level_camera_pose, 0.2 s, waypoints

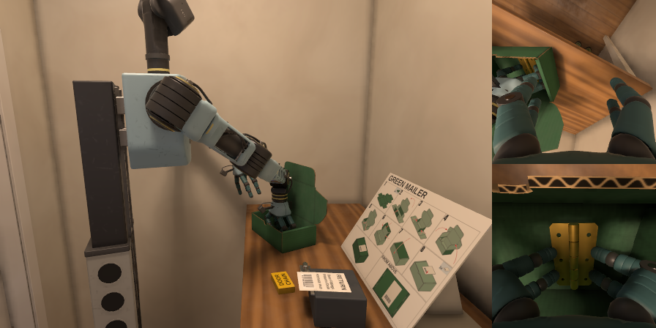R 122 477 1061, 0 100 0, -45 0 89, 41, tips 19 -28 113, 19 28 113, -19 28 114, -19 -28 113. L 7 344 1192, 30 95 -5, -38 17 91, 104, tips 19 60 131, 19 -61 132, -19 -61 132, -19 61 132. Base. Camera 1260, 0 19 98, 100 1 0
R531619515500600500455500589041t500500500i500500500m500500500r500500500 L502586548530595495462517591104t500500500i500500500m500500500r500500500 B500500500

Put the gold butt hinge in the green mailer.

R531617515500600499455501589049t500495505i500506505m500506505r500494504 L502586548530595495462517591087t500489500i500510499m500509499r500490500
